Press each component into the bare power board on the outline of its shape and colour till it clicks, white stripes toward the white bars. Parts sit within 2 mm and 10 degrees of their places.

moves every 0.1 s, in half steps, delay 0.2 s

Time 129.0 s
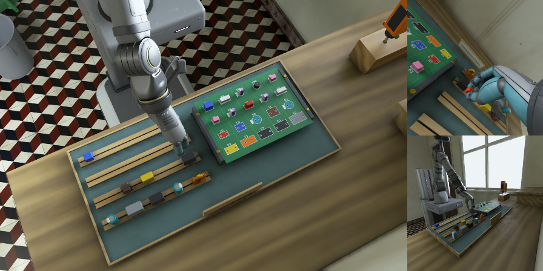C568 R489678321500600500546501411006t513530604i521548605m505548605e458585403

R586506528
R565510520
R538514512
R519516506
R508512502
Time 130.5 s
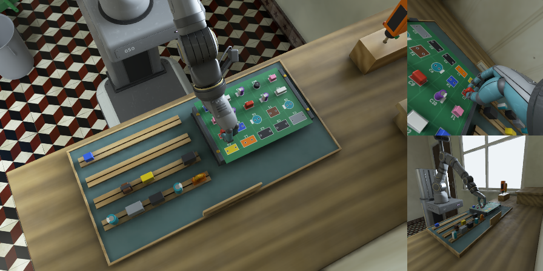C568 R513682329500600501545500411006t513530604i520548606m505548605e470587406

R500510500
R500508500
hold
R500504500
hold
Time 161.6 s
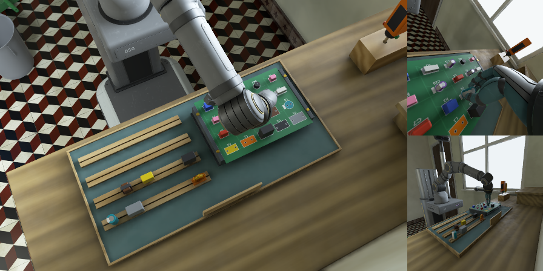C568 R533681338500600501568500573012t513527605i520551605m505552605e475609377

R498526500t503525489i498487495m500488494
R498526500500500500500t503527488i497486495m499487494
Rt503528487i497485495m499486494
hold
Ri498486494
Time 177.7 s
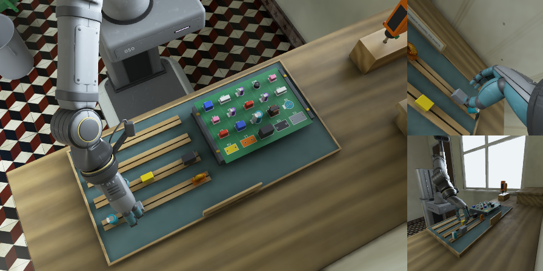C568 R465677285500600500545500411027t512520604i520559605m505559605e454599379

R502544500
R502540500
R500532500t500503500i500498500m500498500
R498520500t500505500i500496500m500495500
R500512500
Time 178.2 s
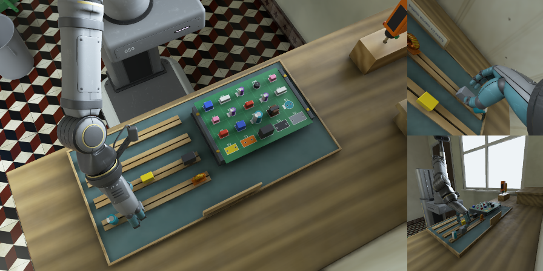C568 R465684286500600500545500411027t512520604i520559605m505559605e453601377

Rt500504500i500496500m500495500
R500502500t500504500i500496500m500495500
R500494500t500499500i500496500m500495500
R502484500t500501500i499501500m500499500
R516470510t501507498i499499499m500498498
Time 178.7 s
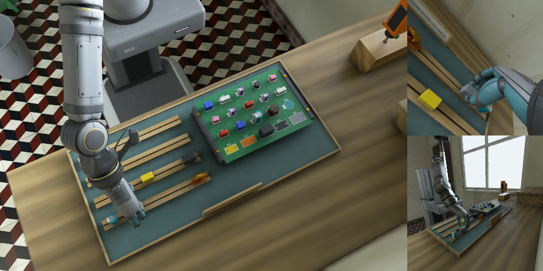C568 R465687286500600500545500411017t513524605i521554605m505553605e453602376

R535456519t501513497i499497499m500497498
R564450538t501515495i499494498m500494497
R589452553t501513496
R606460563i499493498
R613466566m499493497
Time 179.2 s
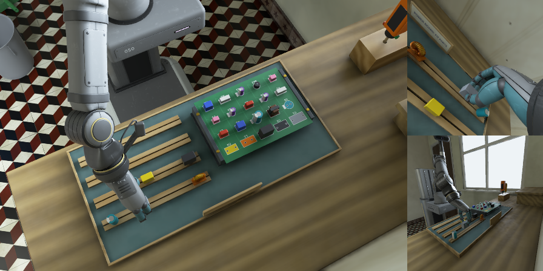C568 R470681288500600500545500411015t513526604i520554605m506553605e455598380

R613472566
R615476567
R616480569
R616484569
R616486569
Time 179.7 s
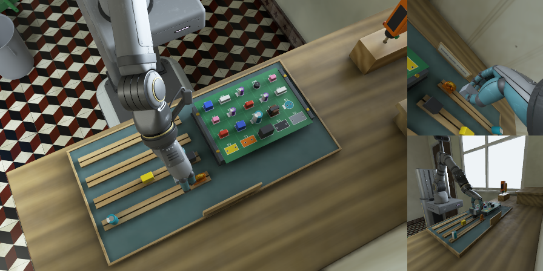C568 R493674302500600500545499411014t513526604i520553605m505553605e464591392

R616488569502500500500
R617490567e557504549
R619492567
R618496569
R618500569
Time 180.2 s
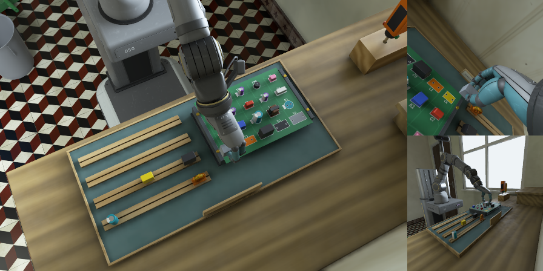C568 R517671316500600500545500411014t513526604i520553605m505553605e474590402

R616504569
R615508567500502500500
R606514563
R593520554
R571526541
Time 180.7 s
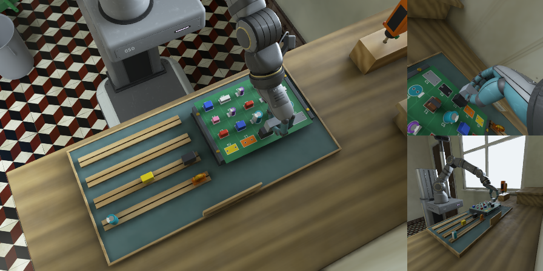C568 R542671331500600500545500411014t513526604i520553605m505553605e486594412

R549528529
R527526516
R513522507
R502514502
R498510500
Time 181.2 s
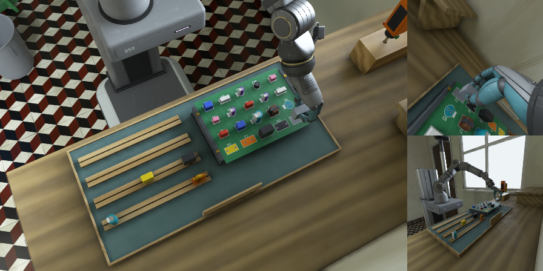C568 R557676339500600500545500410014t513526604i520553605m505553605e495600416

hold
Rt500512496m500494498
hold
hold
hold
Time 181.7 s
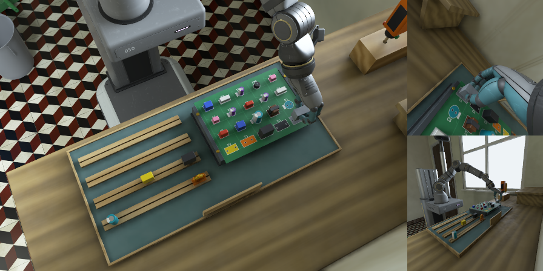C568 R557679340500600500545500410014t513526604i520553605m505553605e495601416

hold
hold
R496498497
hold
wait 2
R500504498500502500500
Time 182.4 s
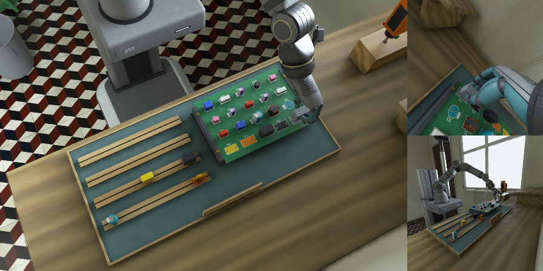C568 R557679340500600500545500410014t512526604i520553605m505553605e495601416

R500508498
R500510498
R498510498
R498510500
R498508500
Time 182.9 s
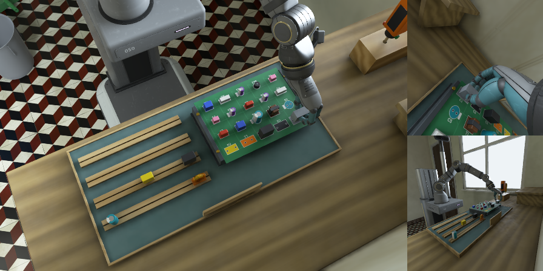C568 R557680339500600500544500410014t512526604i520553605m505553605e496602416

hold
hold
hold
R498506500t502515495i499493498m499491497
R498514500t503524490i498488496m499487494
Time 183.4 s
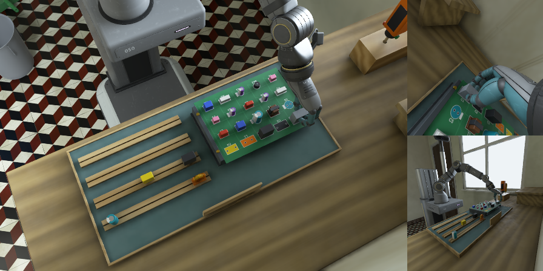C568 R557681339500600500544500410014t512526604i520553605m505553605e496602416

R498524500t503527488i498487495m499486493
R496532499
R496532499
Rt504527488
hold
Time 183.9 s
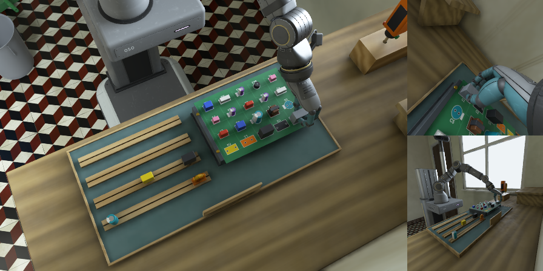C568 R558682339501600499544499410013t512526604i519552604m504552604e497602415

hold
R496534499t505532484i498485494m500485493
R496538499t505533483i498484494m500484493
hold
hold
hold
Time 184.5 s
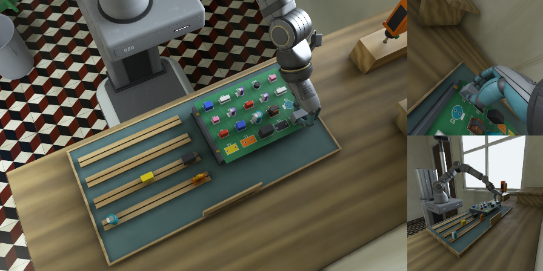C568 R558682339501600499544499410012t512527603i519552604m506551604e497603415

R498518502t503526489i498488496m498488495
R498502502t501509498i499496499m499496499
R498500502t500499500i500501500m501500500
R498500500t500499500i500501500m501501500
Rt500498500i500501500m500501500
R496498499i500501500m500501500
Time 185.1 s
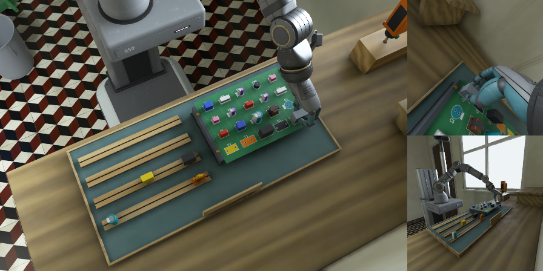C568 R557682339500600500544500410015t513525604i520553604m506553604e497602415

R491476496
R480450490
R452430474m500500499
R425424456t500498500i500501500m500501500
R402436443t500497500m499503500
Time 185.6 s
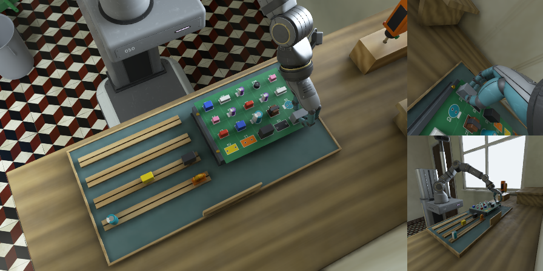C568 R556679339500600500544500410019t513524604i520555605m507555604e495601415

R389450436i500502500m499503501
R381466433500498500500t500498501i500502501e439466471
R378476430m499501501
R376484427
R376490427i500501500
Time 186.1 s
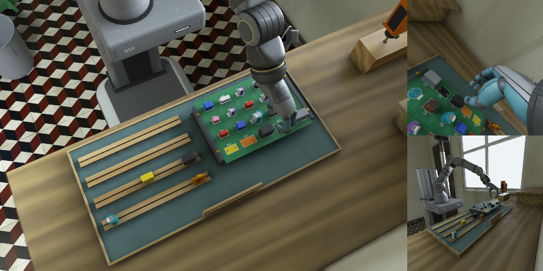C568 R537667328500600500544500410024t512521604i520557605m506557605e482591411

R376496429
R376500429
R376504429500498500500
R376506429
R376510429
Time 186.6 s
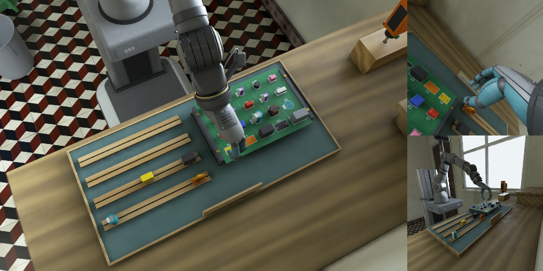C568 R512665313500600500545500411025t512520605i520558605m505558605e471588403

R376514429
R378516430
R378518430500498500500e469528441
R378520430
R380522430
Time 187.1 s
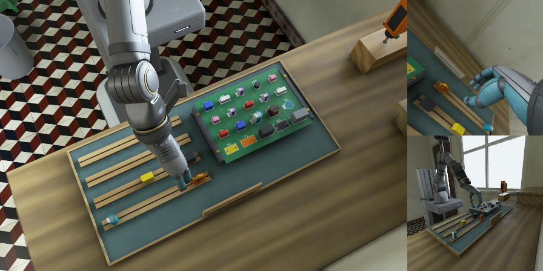C568 R486667299500600500545500411025t512520605i520558605m505558605e463591392

R387524436
R398526442
R416526454
R436524464
R460520477
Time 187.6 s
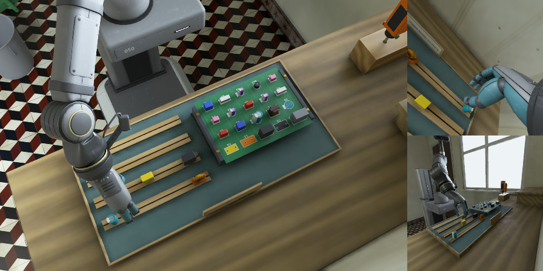C568 R462672285500600501546501411025t512520605i520558605m505558605e456599379

R478518487
R491512494
R496510497
hold
R500502500
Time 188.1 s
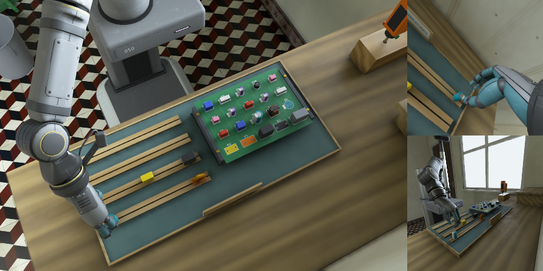C568 R453676280500600501546500411025t512520605i520558605m505558605e452604374

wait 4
R502500500
hold
R502500502
hold
hold
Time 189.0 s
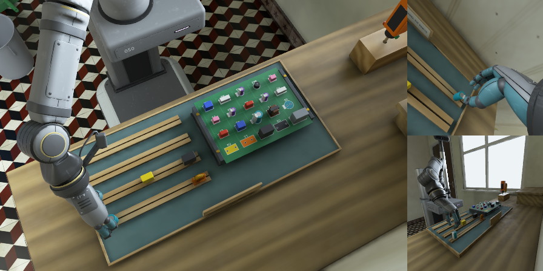C568 R453677280500600500546500411025t512520605i520558605m505558605e451604374

hold
R502512500
R502524500
R502538502
R500544500500500498500
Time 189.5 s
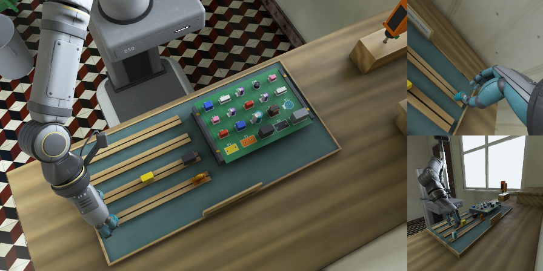C568 R453678280500600500546500411025t512520605i520558605m505558605e451604374

R500542502
R500534500t500504500i500497500m500497500
R500520500t500506500i500495500m500495500
R500512500t500506500i500495500m500495500
Rt500506500i500494500m500495500
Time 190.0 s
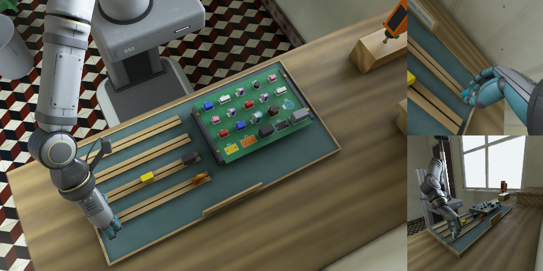C568 R453686280501600501546500411022t512522605i520557605m505556605e450606372

R500500500t500503500i500495500m500495500
R500494500t500500499i500494500m500500499
R504486503t501505499i500498499m500498499
R516470511t501511497i499497498m500496498
R536458524t501513496m500495498
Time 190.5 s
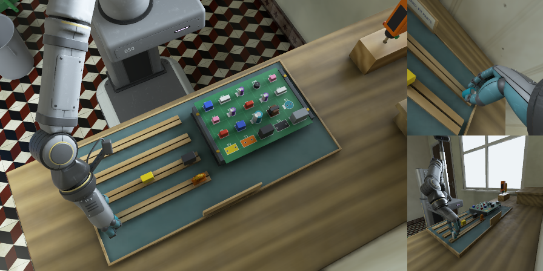C568 R453686280501600501546500411014t512524605i520550606m505553605e450607372

R563452542t501512497i499496499
R586454559t501510497
R602460572e545444569
R609468576t501511497i499494498m499493498
R612474578t501512496m499493497
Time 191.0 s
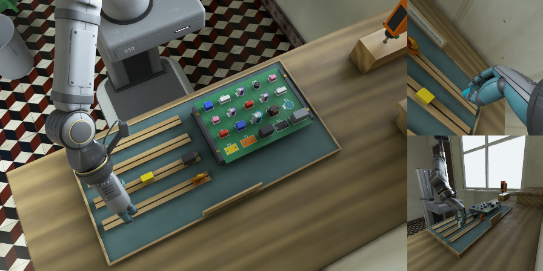C568 R464678288501600500546500411012t513527604i520551606m506553605e454599379

R612478578t501514495i499493497m500492497
R612480578m500493497
R612482578
R613484576500502500500i498494498
R613488576
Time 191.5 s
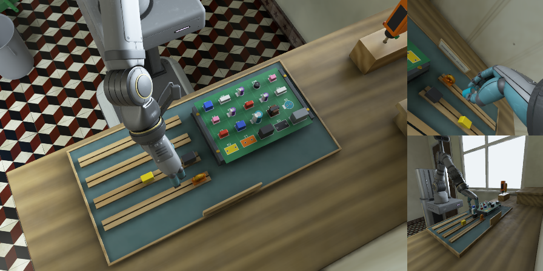C568 R488673304501600500546500411011t513527604i521550605m505552605e462590393

R613490576t501512497i499495499m500494498
R612492578t501509497i499496499m500495498
R612492578
R612496578t501510497
R614498579
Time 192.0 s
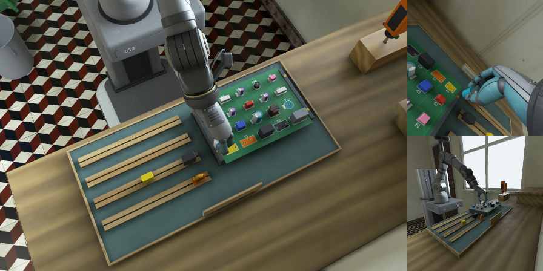C568 R511670320501600500545500411012t512527604i520551605m505552605e469587405

R614500579e558516555
R614504579500502500500e562522556
R613508576
R604514570
R591520564t501511497i499495499m500494498
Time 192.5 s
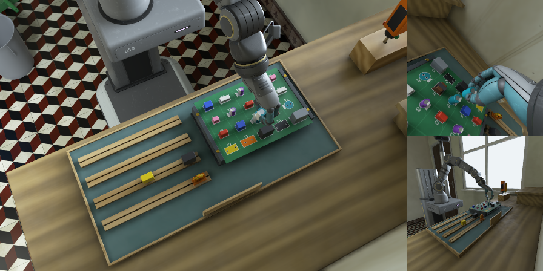C568 R535671337501600500545500411012t512527604i520551605m505552605e479589416

R571524549
R550528535t501512496i499494498
R529526520t501510497i499495498
R512522509
R504516503
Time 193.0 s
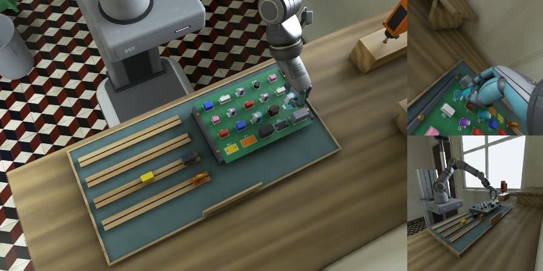C568 R552675348500600500545500410012t512527604i520551605m506552606e490595423

hold
R498506498
R498502498
hold
hold
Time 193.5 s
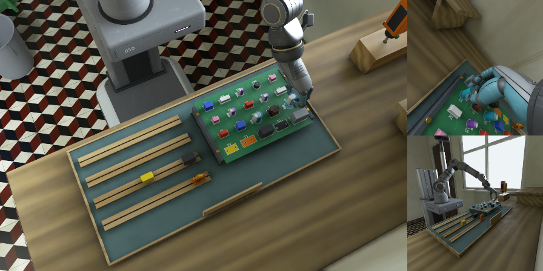C568 R553678349501600500545500411012t512527604i520551605m506552606e492597423

hold
hold
R496498497
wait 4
R498502498500502500500
R497506495
R496510497
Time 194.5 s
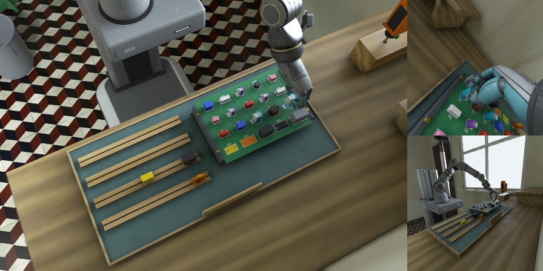C568 R553678349501600500545500411012t512527604i520551605m506552606e492597423

R498510498
R498510498
R498508498
hold
R498502500
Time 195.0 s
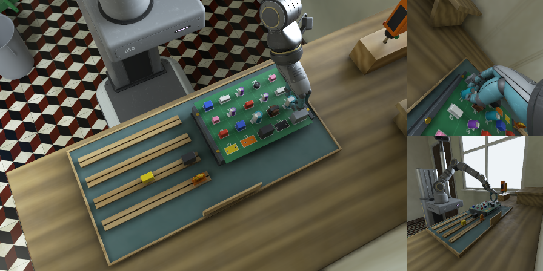C568 R553680348501600500544500410012t512527604i520551605m506552606e492597423

hold
hold
R498506500t502515495i499493498m499491496
R498512500t502520493i499490497m499489495
R496520499
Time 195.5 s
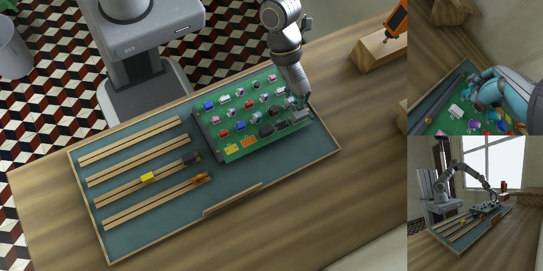C568 R553681348501600500544500410012t512527604i520551605m506552605e493598423

R496528499t502523491i498490496m500488495
R496528499t503526489i497489495m500487494
Rt504529487i497487495m499487494
hold
hold
